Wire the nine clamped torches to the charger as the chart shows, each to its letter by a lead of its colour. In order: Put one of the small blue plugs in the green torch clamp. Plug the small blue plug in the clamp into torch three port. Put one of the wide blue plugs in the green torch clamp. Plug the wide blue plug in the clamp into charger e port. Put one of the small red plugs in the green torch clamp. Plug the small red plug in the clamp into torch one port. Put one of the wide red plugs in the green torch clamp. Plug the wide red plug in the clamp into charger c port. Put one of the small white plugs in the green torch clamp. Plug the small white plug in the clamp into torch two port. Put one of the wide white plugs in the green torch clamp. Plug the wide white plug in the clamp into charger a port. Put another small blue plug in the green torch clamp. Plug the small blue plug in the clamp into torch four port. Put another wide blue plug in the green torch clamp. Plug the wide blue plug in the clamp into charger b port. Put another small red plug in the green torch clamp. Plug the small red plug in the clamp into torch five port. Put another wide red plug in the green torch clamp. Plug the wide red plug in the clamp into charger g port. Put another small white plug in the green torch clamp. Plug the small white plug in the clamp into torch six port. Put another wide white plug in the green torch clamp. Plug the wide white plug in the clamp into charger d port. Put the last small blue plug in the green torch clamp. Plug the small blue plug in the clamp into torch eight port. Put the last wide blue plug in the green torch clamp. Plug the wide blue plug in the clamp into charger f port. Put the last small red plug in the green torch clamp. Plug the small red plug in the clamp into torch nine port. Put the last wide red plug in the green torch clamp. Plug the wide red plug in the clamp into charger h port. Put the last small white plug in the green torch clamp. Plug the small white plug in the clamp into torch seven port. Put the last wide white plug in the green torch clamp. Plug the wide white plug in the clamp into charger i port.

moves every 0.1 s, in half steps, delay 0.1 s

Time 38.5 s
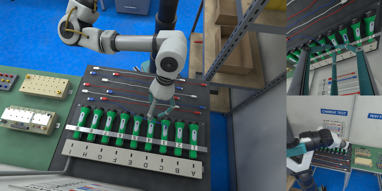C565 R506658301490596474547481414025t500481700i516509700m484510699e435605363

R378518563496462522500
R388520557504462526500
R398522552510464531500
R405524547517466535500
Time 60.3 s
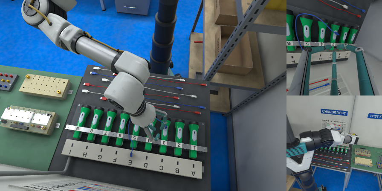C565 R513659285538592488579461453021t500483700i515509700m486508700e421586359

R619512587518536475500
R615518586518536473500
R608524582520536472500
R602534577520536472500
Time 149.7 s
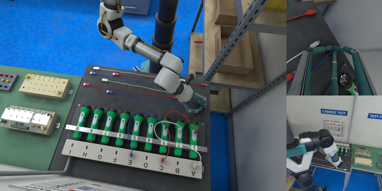C565 R571693322571569488519464408004t500488698i502501698m491507699e459636400

Rt500505499e459476457
Re441464436
Re436456427
Re440452422
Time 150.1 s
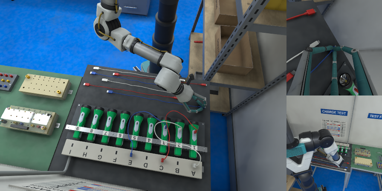C565 R571693322571569488519464409004t500488698i502501698m491507699e455633395

Re448448422
Re454448423
R498500500i496498498m506493497e465456438
R498490500e475470462
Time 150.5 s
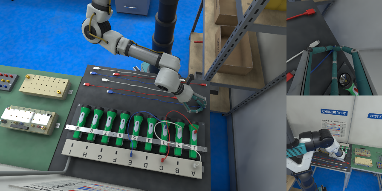C565 R571693322571569487519464409004t500488698i502501698m491507699e447626383

R498480500500510502500e486492499
R496470502500524500500
R492466503500536500500t500504499i501500501m504494498
R488470501498544500500
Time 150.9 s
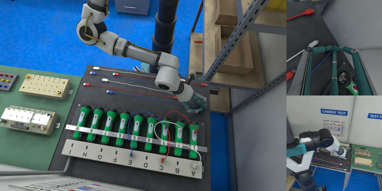C565 R571691321570570485515465408003t500488699i501500697m491507699e444623381

R486476497498550500500
R483482493498552500500t500505499i499499500m504493498
R481486491500554500500t500506498i498499499m505493497
R479488492500554500500t500507498i497498499m506492497
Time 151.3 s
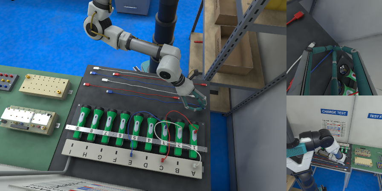C565 R568687320564570468493465407004t500488699i502500698m491506699e448631396

R477490492500556500500
R477490492498556502500t500506498i498499499
R479492492498556502500i499499499
R479494490498554502500e591520589
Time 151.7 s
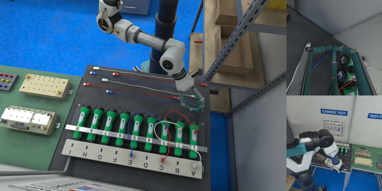C565 R564685317553570452466465413003t500488699i501500698m490506699e459637413

R481496489498554500500e594514579
R481498487498554500500t500505499i500499500m505493497
R481500487500554500500t500504499i501500501m504494498
R481504487500554502500i502500501
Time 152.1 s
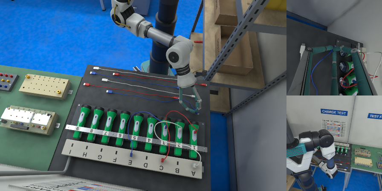C565 R559685313534570437440465428004t500488699i501500697m490506699e478640428

R483506487500554502500t500506498i501500500e599496541
R483506485498554502500t500504498m503495498e586494524
R481506485498554500500i499501499e575494508
R481506483498554500500t500504499e557496488
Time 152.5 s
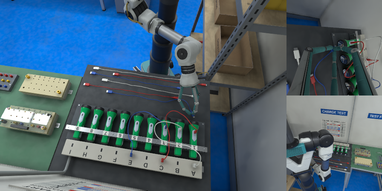C565 R555686311517570431424465445004t500488699i502500698m490506699e489640433

R483506483500554500500i499500500e550498474
R483506483500552500500e537500457
R487504487500542500500e527502458
R491502493498526502500
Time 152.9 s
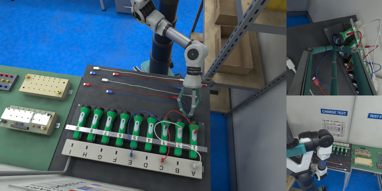C565 R551688308495570429411465472004t500488699i501501698m490506699e499639428

hold
hold
hold
R500498502
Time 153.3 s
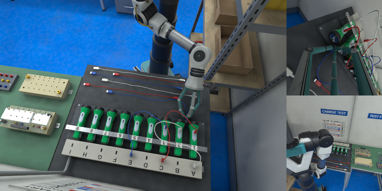C565 R549688307489570429409464479004t500488699i501501698m490506699e500639426

hold
R500502498
R500510494498502500500
R499514490
R499516490t500503499m503495499
